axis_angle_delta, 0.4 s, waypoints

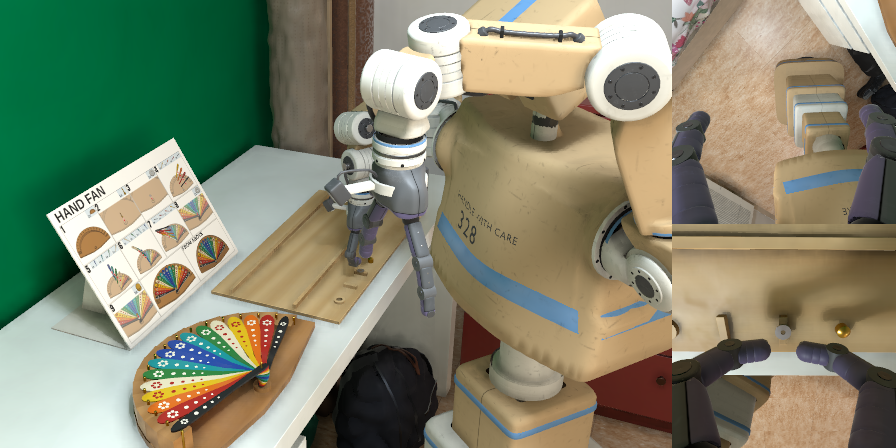R 66 -498 767, 0 0 -100, -78 -62 0, 19, tips 0 -19 130, 0 17 130. L 373 167 1168, 0 0 -100, 0 -100 0, 126, tips 0 75 146, 0 -74 147. Base. Camera 812 907 1678, -39 -80 -46, -90 44 0

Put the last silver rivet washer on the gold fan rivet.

right position: 0.1 0.1 -2.9; gripper: 2.0; thumb: 0.0 0.0 0.0; index: 0.0 0.0 0.0
left position: 0.0 0.0 0.0; rotation: -0.99 -0.10 -0.13 0.1
base: 0.0 0.0 0.0
